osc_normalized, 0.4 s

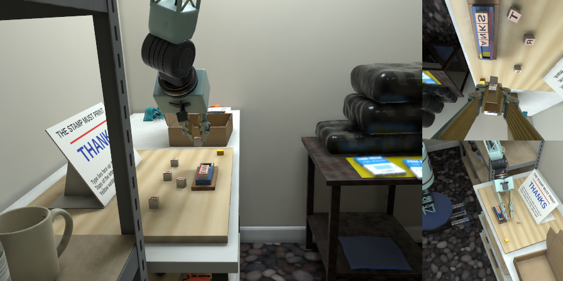R 541 -762 130, -5 -71 -70, 100 -9 2, 21. Base. Camera 400 250 400, 10 -96 -28, -100 -9 -5

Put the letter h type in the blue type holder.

[-0.141, 0.365, -0.132, 0.005, 0.000, 0.138, 1.00, 0.000, 0.000, 0.000]
